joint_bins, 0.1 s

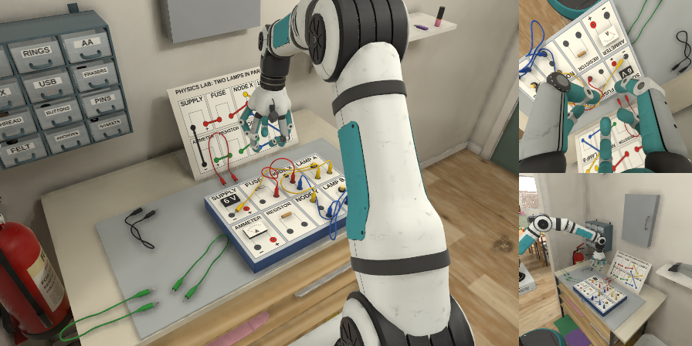R joints 20 38 78 7 67 -30, 646 -183 255, -2 12 -99, 99 12 -1, 36, tips 0 -26 133, 34 -11 148, 15 21 133, -15 21 133, -44 -14 152. Torso joints 729. Base. Camera -35 255 811, 66 -41 -63, -52 -85 1

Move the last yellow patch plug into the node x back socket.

125 128 130 130 128 156 57 128 128 128 128 128 128 128 128 128 128 128 128 129 128 128 128 128 128 128
